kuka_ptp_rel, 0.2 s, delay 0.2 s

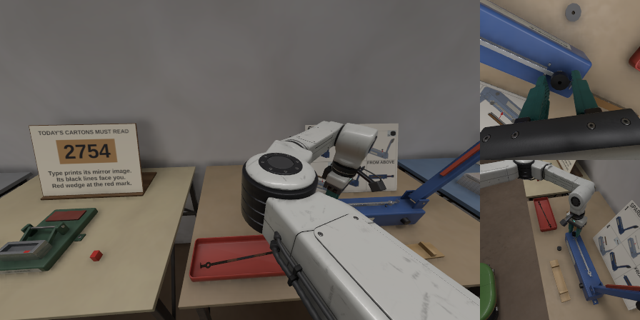R joints -22 87 93 77 -88 -87 -87, 854 -183 106, 0 0 -100, -52 85 0, 35. Torso joints 352. Base. Camera 530 180 513, 83 -14 -54, -17 -99 0

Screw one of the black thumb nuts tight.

PTP_REL {A1 0.04, A2 0.34, A3 0.50, A4 -0.05, A5 -0.44, A6 0.45, A7 -7.21}
